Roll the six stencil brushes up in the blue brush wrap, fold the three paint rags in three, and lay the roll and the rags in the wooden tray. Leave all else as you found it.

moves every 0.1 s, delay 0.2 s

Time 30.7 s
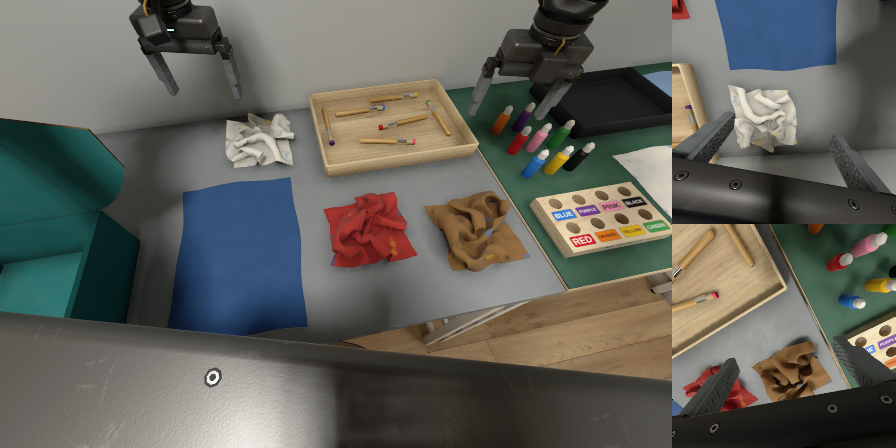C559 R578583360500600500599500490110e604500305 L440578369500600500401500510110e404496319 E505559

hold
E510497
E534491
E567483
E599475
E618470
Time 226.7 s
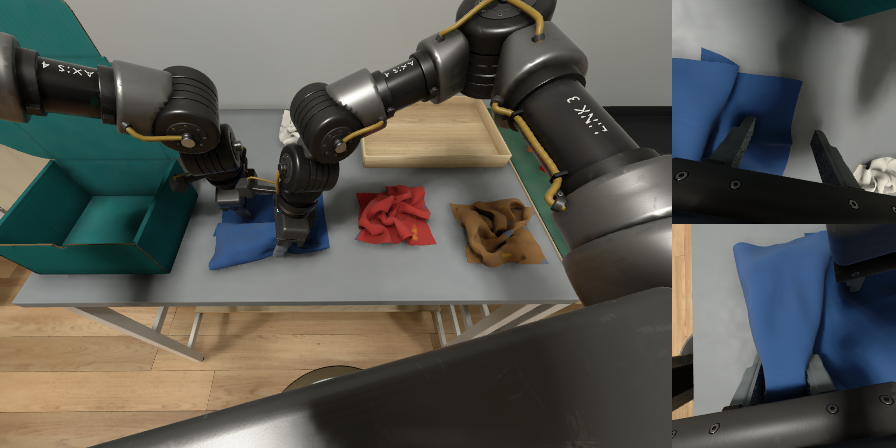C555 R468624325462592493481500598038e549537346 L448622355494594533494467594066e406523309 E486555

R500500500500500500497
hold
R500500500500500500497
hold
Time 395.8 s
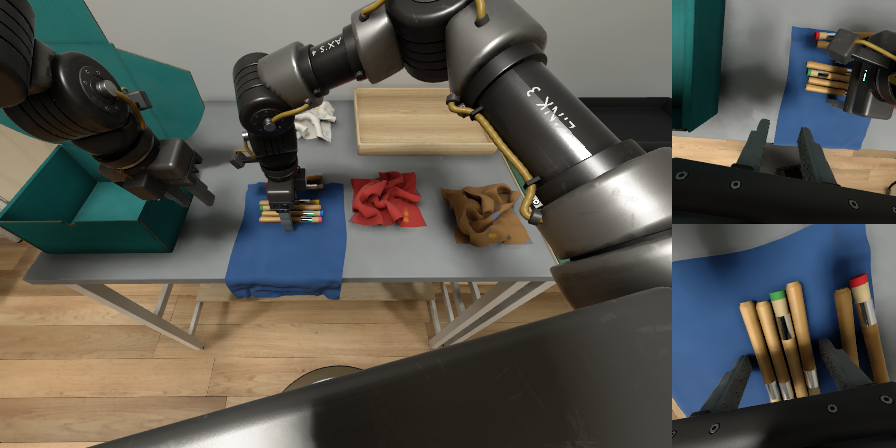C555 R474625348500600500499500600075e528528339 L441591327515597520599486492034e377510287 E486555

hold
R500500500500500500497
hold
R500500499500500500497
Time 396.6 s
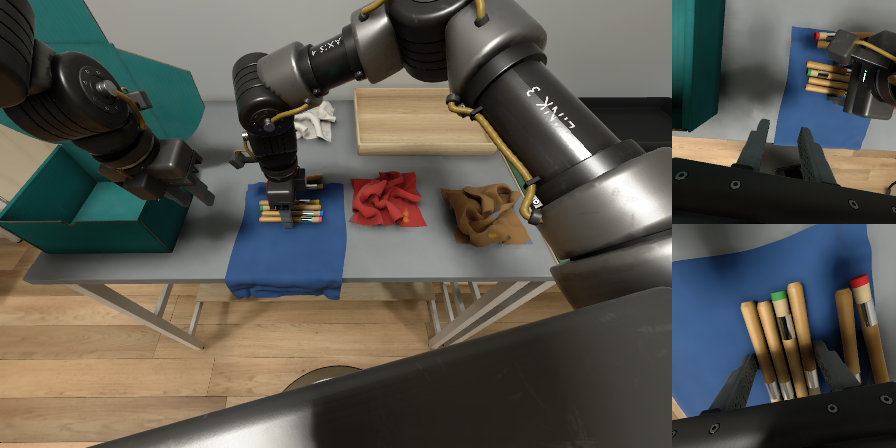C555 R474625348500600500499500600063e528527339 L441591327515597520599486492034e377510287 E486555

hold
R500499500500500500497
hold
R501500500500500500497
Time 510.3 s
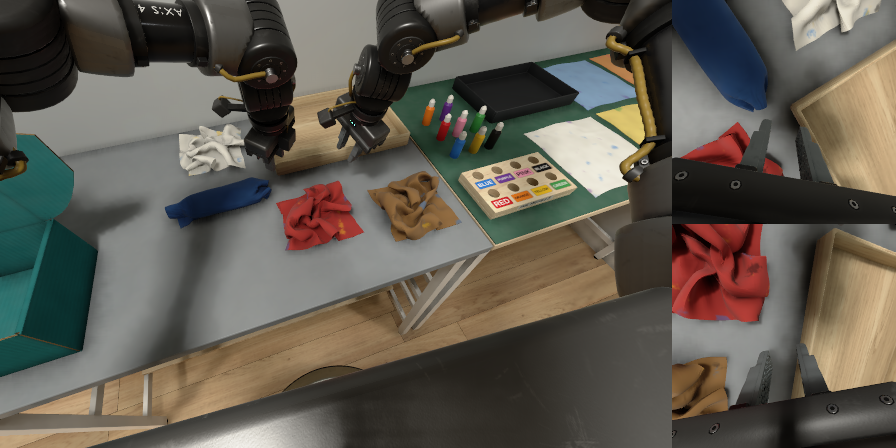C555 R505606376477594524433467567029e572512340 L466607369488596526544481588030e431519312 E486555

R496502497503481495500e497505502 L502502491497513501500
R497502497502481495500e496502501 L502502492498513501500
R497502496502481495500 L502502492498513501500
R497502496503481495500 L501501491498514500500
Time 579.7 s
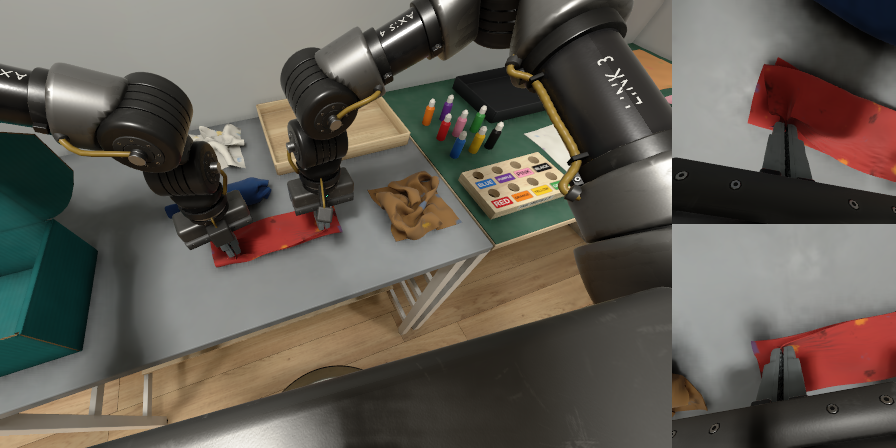C555 R493621334500600499406500466002e545519342 L449620319501600499587500550002e397520305 E486555

hold
hold
hold
R501499500500500500526 L498499499500500500526
R503499501 L497499498
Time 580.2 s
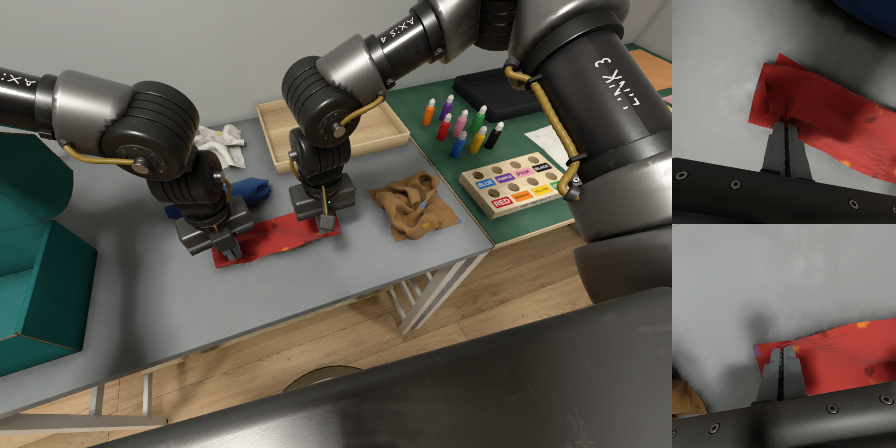C555 R493621333500600500406500466002e545520342 L449621318500600500586500550002e398520306 E486555

R504499501 L496499498
R504499502 L497499498
R504499502 L497499498
R504498502 L497499498
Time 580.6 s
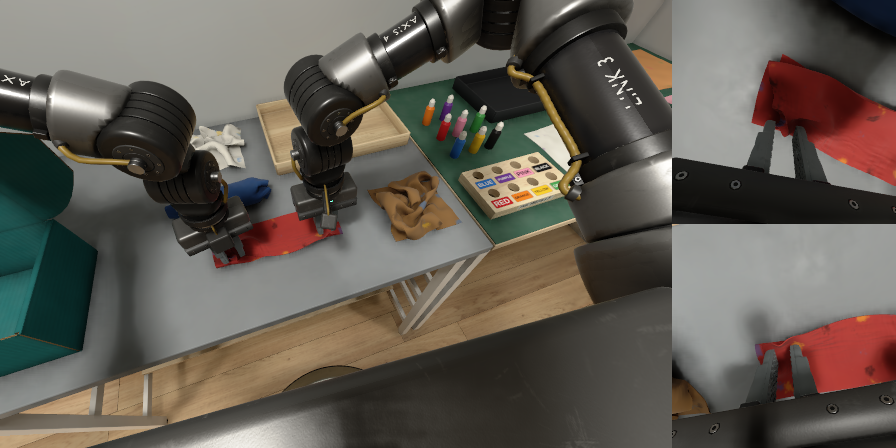C555 R495621334500600500406500466028e547520342 L448621317500600500586500550028e397520305 E486555

R502496501 L497496499
R500493502 L498493501
R498488504 L498487504
R498483506 L498483506
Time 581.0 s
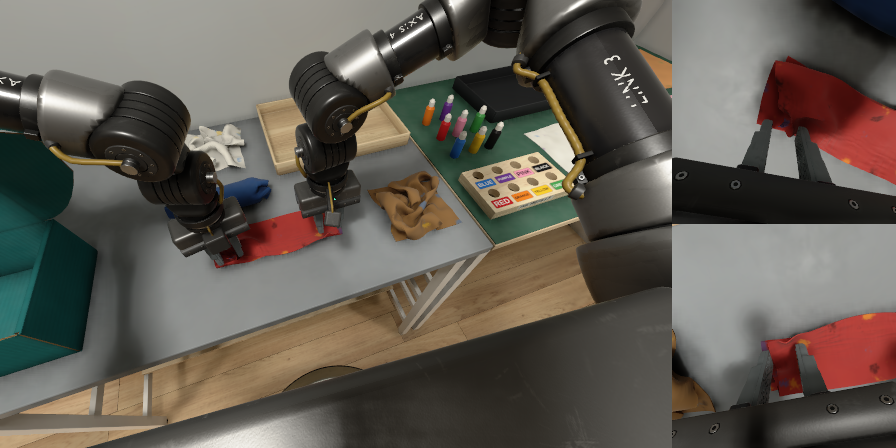C555 R496620334500600500406500466028e548519342 L447620317500600500587500550028e396519304 E486555

R497479507 L498479507e499482493
R497477507 L498477508
R497479506 L498479507
R498482506 L498482506
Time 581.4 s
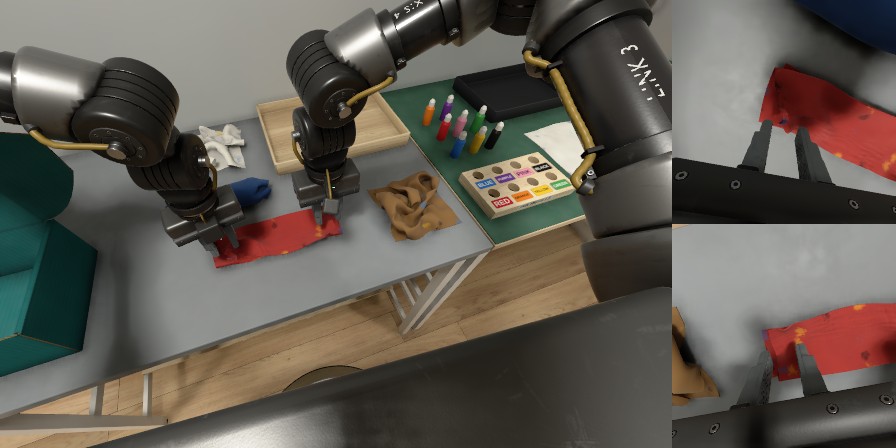C555 R495613337500600500406500466028e549514340 L446613319500600500587500550028e395513301 E486555

R499489504 L498490504
L499496502
hold
hold
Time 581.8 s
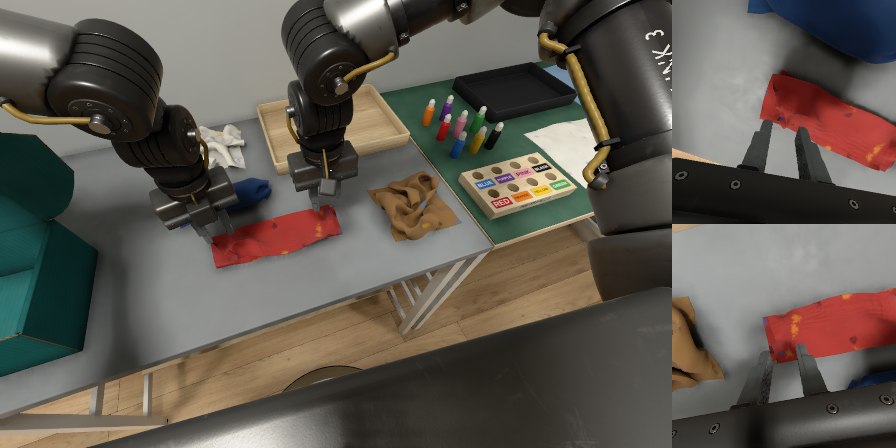C555 R494607339500600500406500466028e550510339 L445607321500600500587500550028e395510300 E486555

hold
hold
hold
R500501499
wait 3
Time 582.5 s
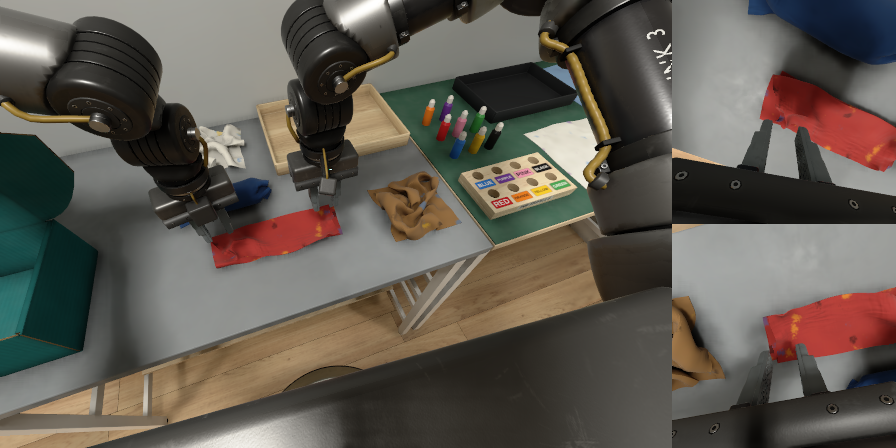C555 R494608339500600500406500466028e550511339 L445607321500600500586500550028e395510300 E486555

B501500496
B503500484
B506500467
R502500501 L502500501 B508500451
R503501502 B511499440
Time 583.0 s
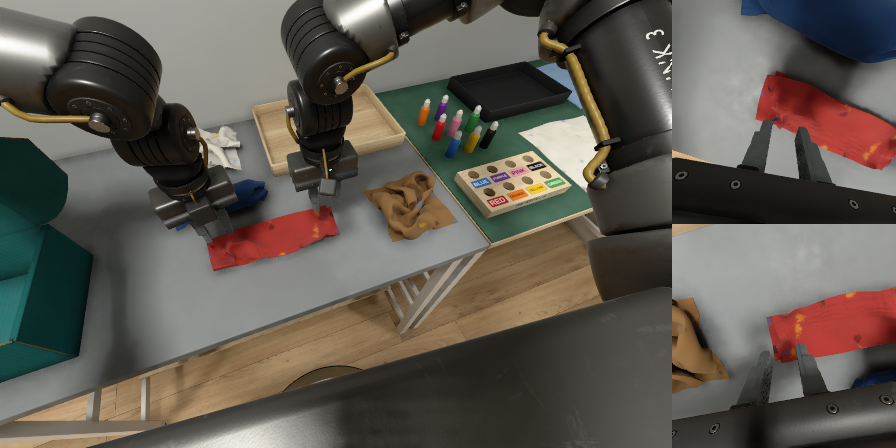C555 R494607339500600500406500466028e550511340 L446607322500600500586500550028e395510300 E486555

B512499432
R501500500 L501500500500501500500 B513499431
L501500500 B512499435
B511499442
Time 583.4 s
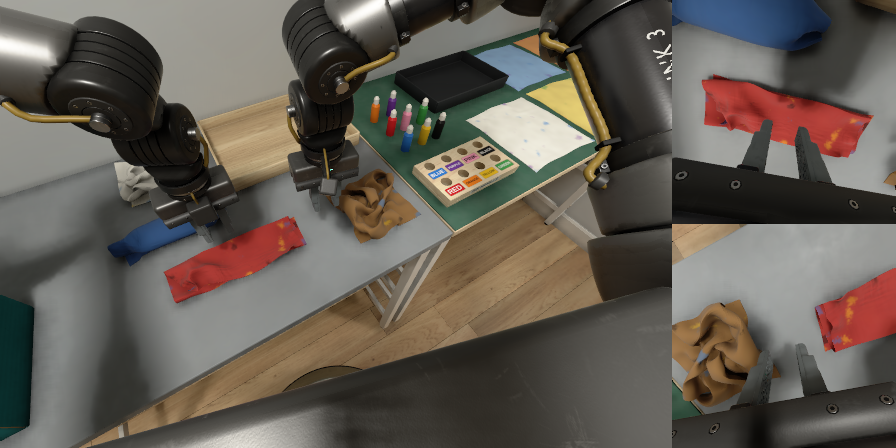C555 R494608339500600500406500466028e550511339 L446607321500600500587501550028e395510300 E486555

B508500455
B505500471
R498499499 L498500498
L497500498500499500500
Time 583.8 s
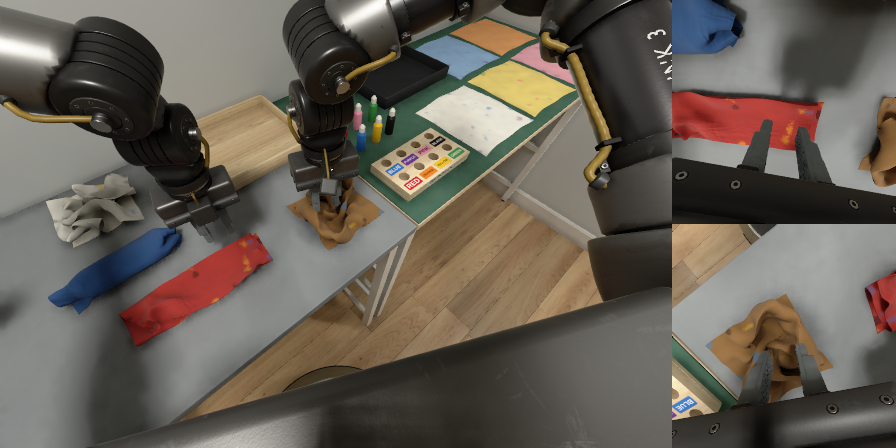C555 R494608339500600500406500466028e549511339 L446607321500600499587501549028e395510300 E486555

hold
hold
hold
hold
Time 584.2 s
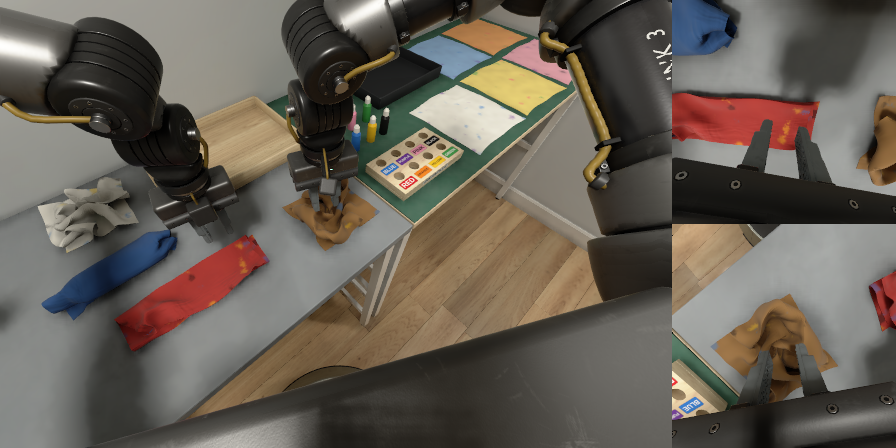C555 R494607339500600500406500466028e550511339 L445607321500600499587501550028e395510300 E486555

hold
R499500499
hold
hold
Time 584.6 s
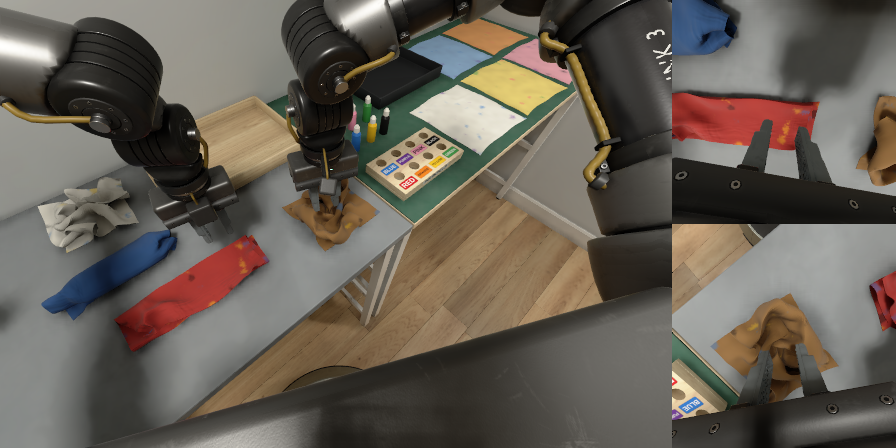C555 R494608339500600500406500466028e550511339 L445607321500600499587501550028e395510300 E486555

hold
Le498504501
Le495510502
Le493515503
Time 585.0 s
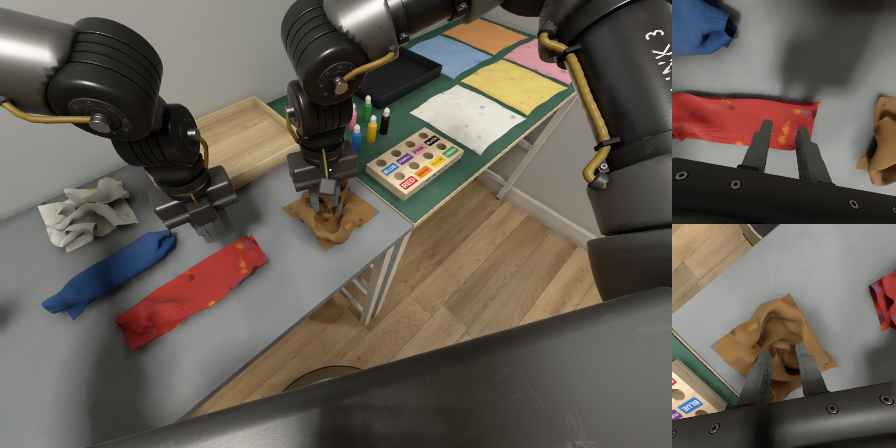C555 R494608339500600500406500466028e549511339 L445607321500600499587501550028e395511300 E486555

R502500501500499500497 L503501500501500501497e497515505
R506500502500497500500 L510501499502498502500
R511501503500495500500 L519502498504497503500e522498510
R515502504500494500500 L528503497505496504500e538487511
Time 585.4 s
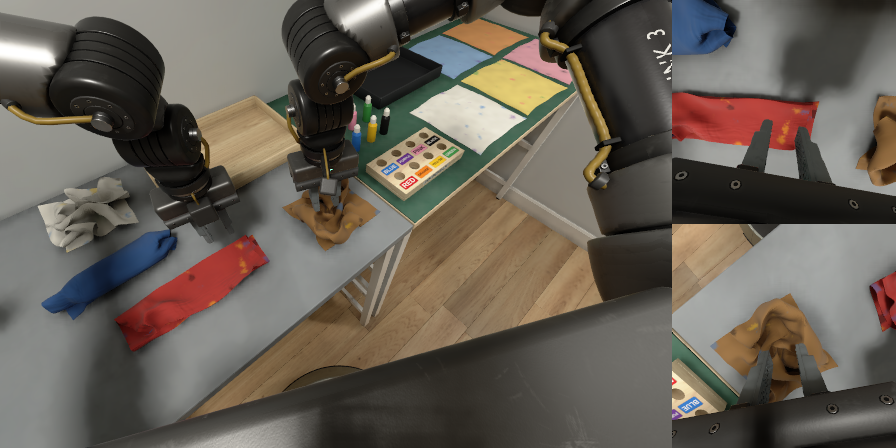C555 R495608339500600500406500465025e551511339 L447607321499600501586501551025e395516302 E486555

R518502505500492500500 L534504496506496505500e547486513
R520502505500491500500 L536504496507495506500e552492514
R520502506500491500500 L536504496507495506500e553497513
R520502506500492500500 L536505496508494505500e552504512
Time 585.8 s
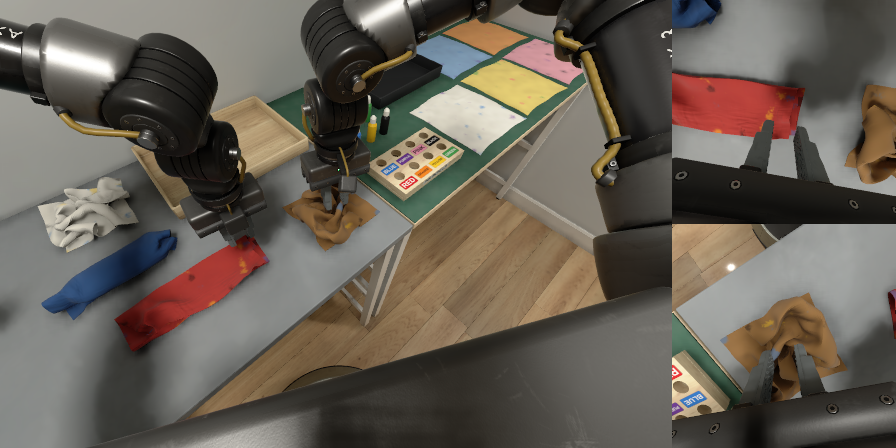C555 R501609341500600500411500455025e556511340 L459609320492599508583502556025e411512307 E486555

R519502506500492500500 L535504496508495505500
R518502505500492500500 L535504496507495504500
R517502505500492500500 L532504497507496504500
R516503505500492500500 L530505497507496504500
